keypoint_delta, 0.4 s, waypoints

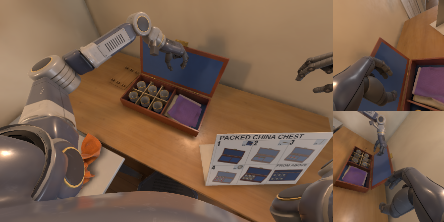R 417 278 265, -19 97 18, -69 -26 67, 42, tips 15 18 125, 24 75 125, 6 75 125, -10 40 66, -21 39 60. L 48 411 489, 14 99 4, -97 14 -21, 37, tips 15 -21 125, 24 -73 125, 6 -73 125, -10 -40 66, -21 -39 59. Base. Head 9 59. Camera 1476, 0 86 52, 100 0 0

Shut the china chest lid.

R500500500503501497497499503t500500500i500500500m500500500l500500500 L497463521503502495500497528t500500500i500499500m500499500r500499499l500500500
